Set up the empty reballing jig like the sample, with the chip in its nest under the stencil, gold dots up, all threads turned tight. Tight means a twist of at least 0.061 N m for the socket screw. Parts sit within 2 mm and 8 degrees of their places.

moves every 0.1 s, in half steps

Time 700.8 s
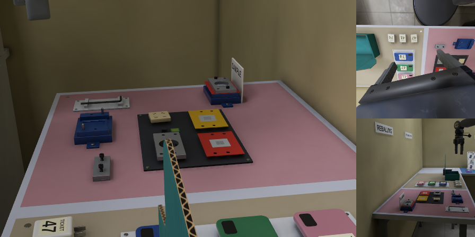C522 R458516373501600500459500591110e390440420

R500500500500500500460
R502504509500498500460
R506510524500494500460
R514522547500488500461
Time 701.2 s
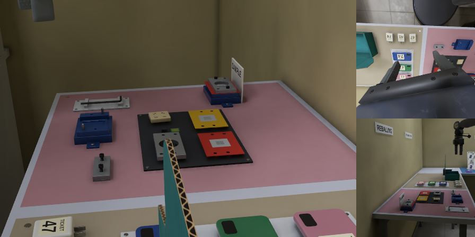C522 R459518377501600500456500590085e390439421

R519534571500480500500
R523542586500474500500
R525546592500468500500
R527546593500464500500
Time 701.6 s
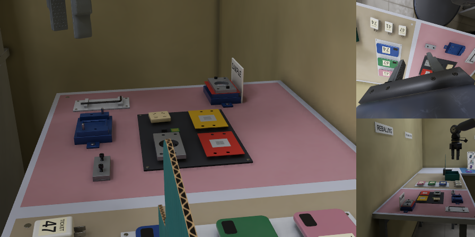C522 R464528396500600500438501578060e390439425

R525544592502462499500
R524546593502458499500
R524546590501456502500
R527546593501456502500
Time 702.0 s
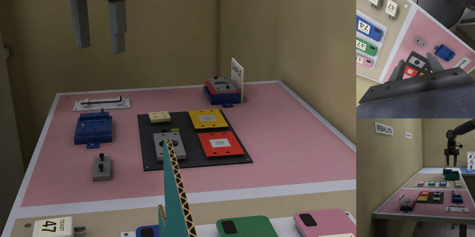C522 R470538416500600500416500554060e395440428

R525544592502456499500
R527546593502454499500
R527546590500456500500
R527544590500458500500
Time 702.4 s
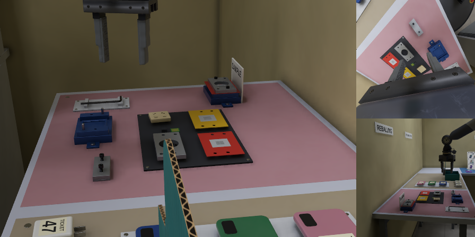C522 R476548437500600499403500523060e404443433

R525544592502458499500
R527546593503460500500
R528546592502464499500
R526548589502468499500
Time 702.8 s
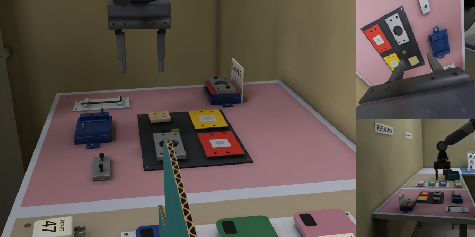C522 R481559458500600500400500494060e415448441

R525550584502472499500
R519556567500480500500
R511560544500490500500
R506552521502496499500
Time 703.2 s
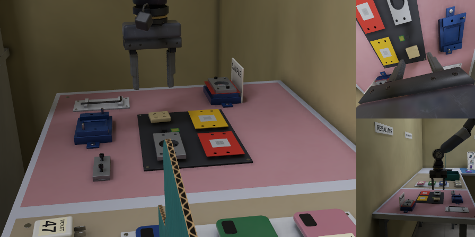C522 R485572471500600499402500481060e425455450

R502536506
R500520500
hold
R499500498
hold
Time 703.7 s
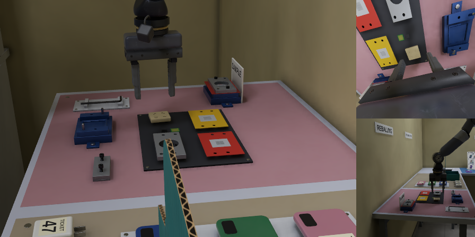C522 R485576471501600500402500481060e428458451

hold
hold
hold
R499496498
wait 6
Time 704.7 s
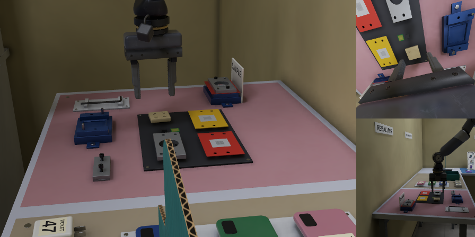C522 R485575471500600500402500481060e428458451

R502514499500500500491
R504528499
R506540498502500499500
R509542498
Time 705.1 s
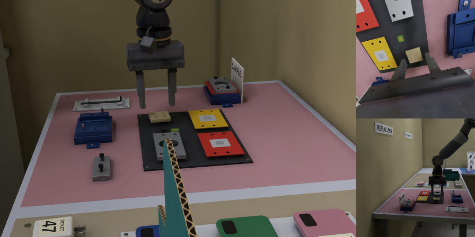C522 R487582471501600500402501481051e431461452

R504536499
R502524499
R499512498
hold
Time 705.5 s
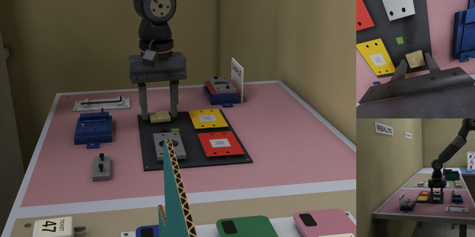C522 R487587471501600501402501481051e435464453

hold
R497498500500500500486
hold
hold
hold
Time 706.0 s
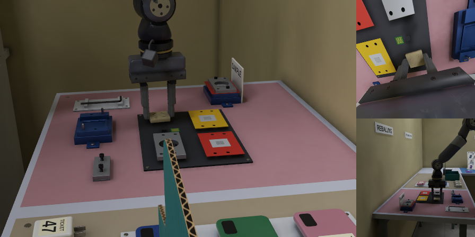C522 R487587471501600501402501481041e435464453

hold
hold
R500484500
R499468498
R492458496
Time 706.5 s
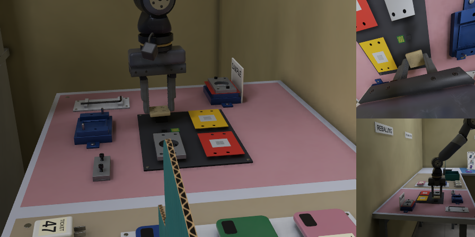C522 R487583471501600501402501481041e433462452

R481460492
R451474482500502500500
R418490472500506500500
R401496468500508500500
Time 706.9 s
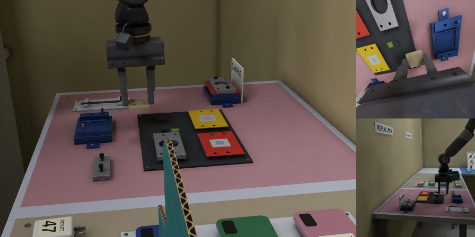C522 R474578467501600501401502484041e425455449

R400498466500508500500
R407502468501506502500
R421508473501504502500
R451516482
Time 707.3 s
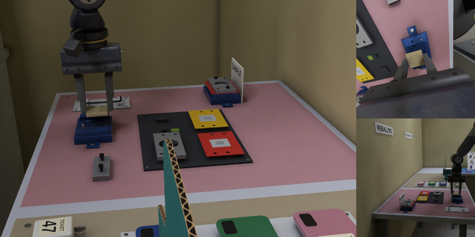C522 R456580460501600501401501488041e415448446

R478520492
R495514496
hold
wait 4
R500500500
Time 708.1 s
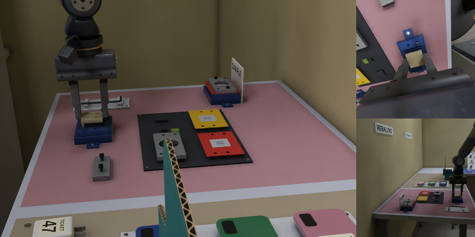C522 R454582460501600501401501488041e416449446

hold
R500500500
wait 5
R500506500
R501514502
R501514502
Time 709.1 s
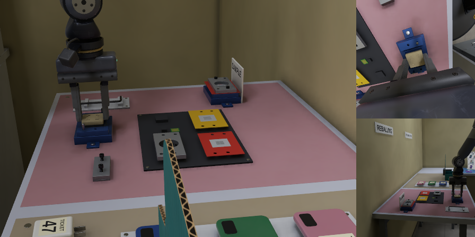C522 R455584460501600501401501488041e417450447

R502512499
R500508497
R499506498
hold
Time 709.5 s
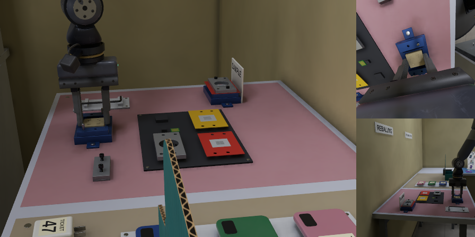C522 R455586460501600501401501488041e419451447

R499502498
hold
hold
R499502498500500500510
R499502498500500500508
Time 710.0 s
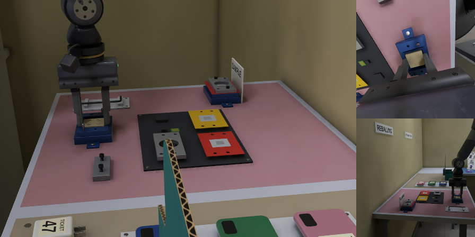C522 R455586460501600501401501488045e419451447

hold
hold
R500494500
R500478500
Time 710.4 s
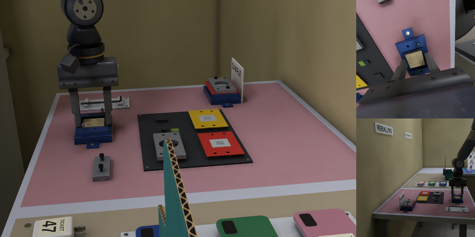C522 R455586460501600501401501488049e419451447

R512468499499510498483
R533468497499526498500
R556478497500550500500
R574490498503580500500
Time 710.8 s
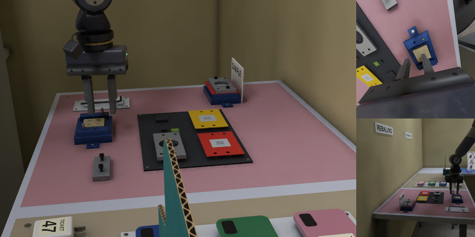C522 R462579460501600500400501509032e417450446

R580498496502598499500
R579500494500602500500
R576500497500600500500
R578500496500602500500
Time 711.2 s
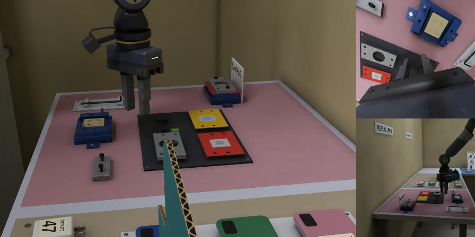C522 R479579459501600500434500575032e426455445

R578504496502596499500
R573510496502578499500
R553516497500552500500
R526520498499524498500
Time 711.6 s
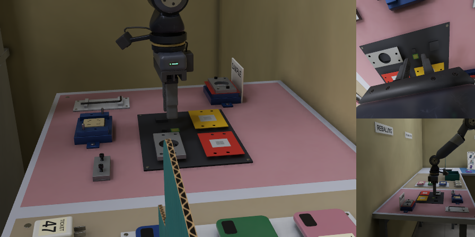C522 R495581459500600501486499599032e436463445

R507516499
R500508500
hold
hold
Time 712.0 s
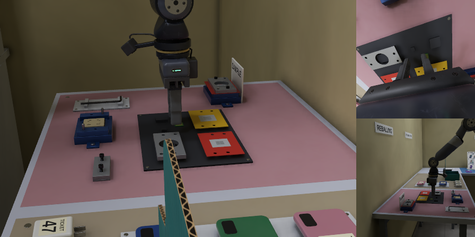C522 R496584459501600500488500599032e437465446

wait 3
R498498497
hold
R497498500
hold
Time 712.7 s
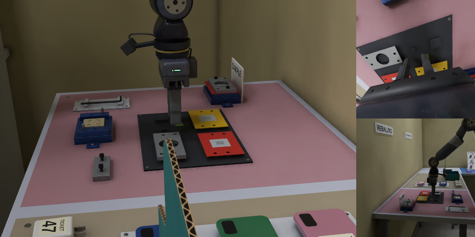C522 R495584459501600500488500599032e437464446

hold
R499498498
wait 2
R502496506
R504494515
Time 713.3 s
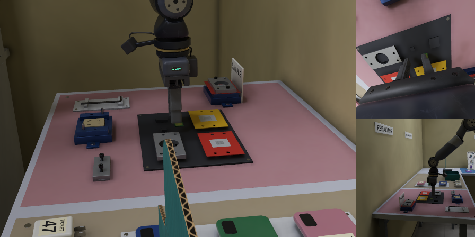C522 R496583460501600500488500599032e437464446

R507496525
R509498531503502500500
R507500525
R504502515500500500500
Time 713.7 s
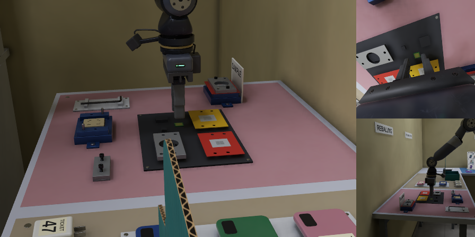C522 R498583465501600501489499599032e438466449

hold
hold
hold
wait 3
R497512500500500500492
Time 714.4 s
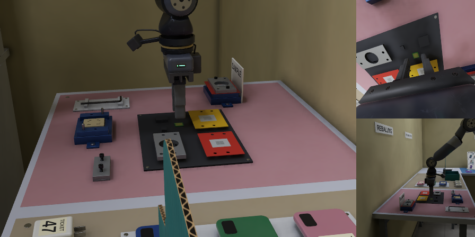C522 R498584466501600501489499599032e438466449

R497526500
R498530501
R500522500
R499512498
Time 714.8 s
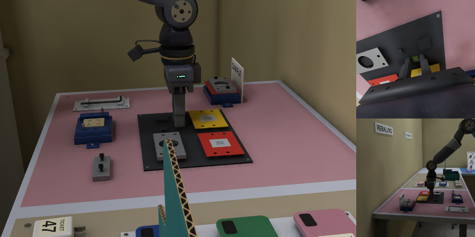C522 R498589466501600501489499599024e441469450

hold
hold
R499500498500500500490
hold
hold
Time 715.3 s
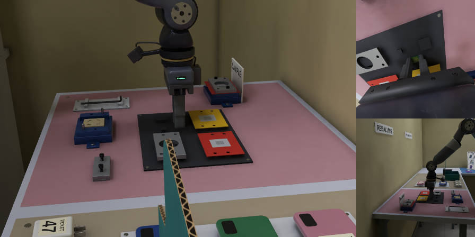C522 R498590466501600501489499599018e441470450

hold
hold
hold
R499486498
R499472498
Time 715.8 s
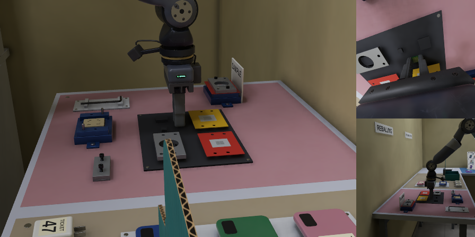C522 R498588466501600501489499599017e440469450

R497460500
R494456499
R478462497
R454474493
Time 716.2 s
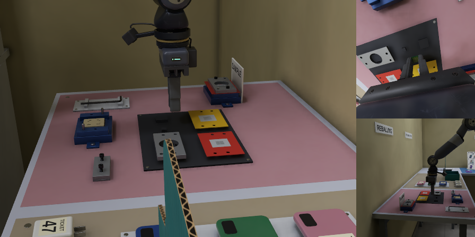C522 R494580466501600501489499599017e436464449

R429486490
R409494487
R401498486
R398498486
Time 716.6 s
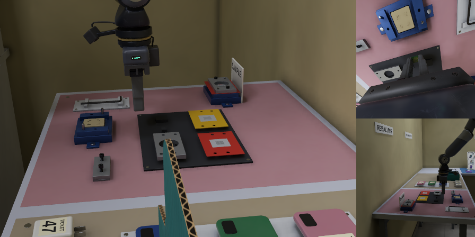C522 R475579463501600501489499599017e425455447

R401498486
R409500487
R427508491
R448516492500498500500
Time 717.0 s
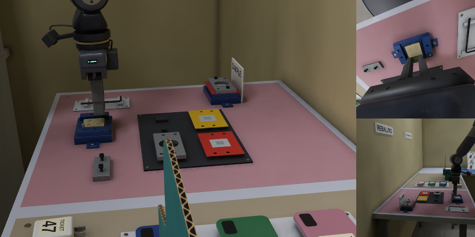C522 R457580461501600501489500599017e416449446

R472520496
R489518499
R499512498
R499504498
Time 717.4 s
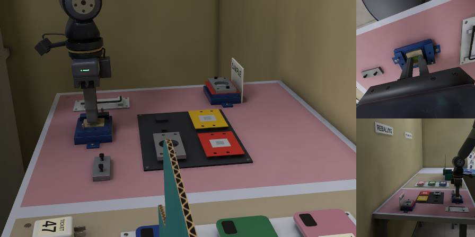C522 R454584460501600501488500599017e417450447

hold
hold
hold
hold
R502500499
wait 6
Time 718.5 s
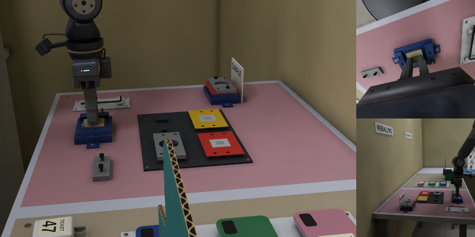C522 R455584460502600501488500599017e417450447

R500504500501500502500
R500506500
R502504499
hold
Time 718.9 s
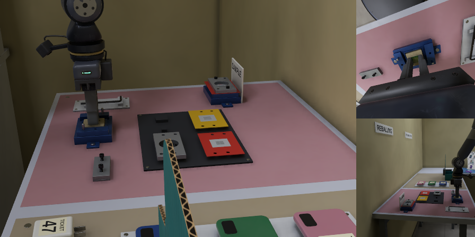C522 R455585460501600501488499599017e418451447

hold
hold
R500500500499500498500
R500500500500500497500
hold
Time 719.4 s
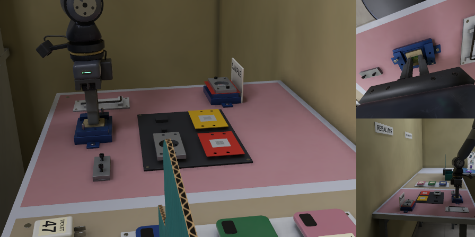C522 R455585460502600501488499599017e418450447

R499500498
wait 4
R497500500
hold
hold
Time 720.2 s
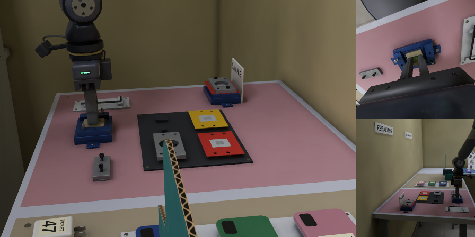C522 R455585460502600501488499599017e418450447

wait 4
R499500498498500501500
R499500498500500503500
hold
R502500499500500500500
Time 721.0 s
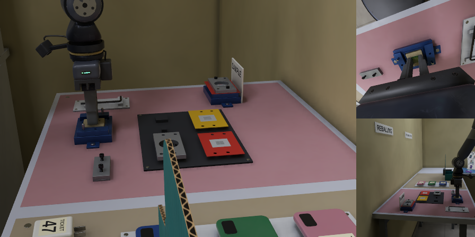C522 R455585460501600501488499599017e418451447

hold
hold
R500500500500500497500
hold
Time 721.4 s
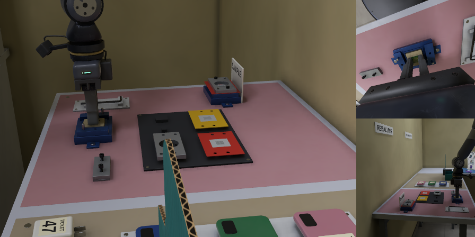C522 R455585460501600501488500599017e418450447

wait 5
R499500498500500500510
R499500498500500500506
hold
hold
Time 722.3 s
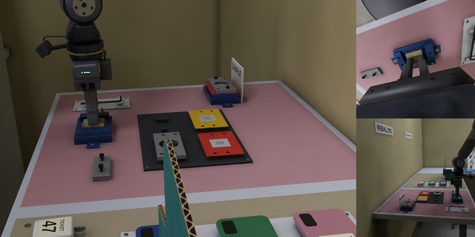C522 R455585460502600501488500599022e418450447

hold
hold
R500492500
R502478499
R519472492500490497540
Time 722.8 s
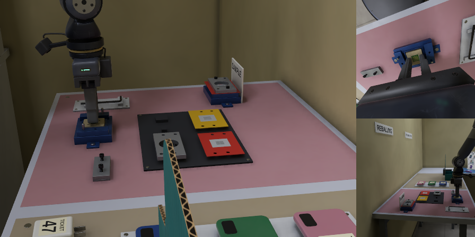C522 R455582460502600501488500599023e416449446

R550478479502474499540
R576488471500456500540
R591496467498438501540
R597500465497424500538
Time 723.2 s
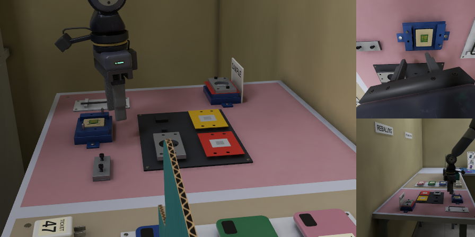C522 R470579455502600501457500590055e421452443

R596500464499418498500
R596500464500414500500
R596500464498412501500
R596500464499414498500
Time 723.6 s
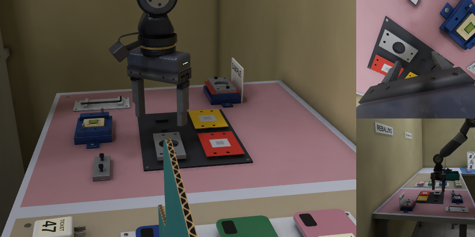C522 R492579447501600501411500546084e433460439

R599500464499420498500
R593502466499432498500
R582508469499446498500
R558514477499464498500
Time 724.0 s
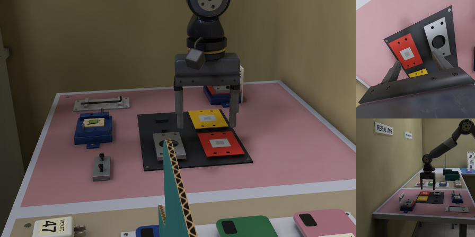C522 R512580440501600501400501495084e444471435

R529520488499484498500
R508516497
R500506500
hold
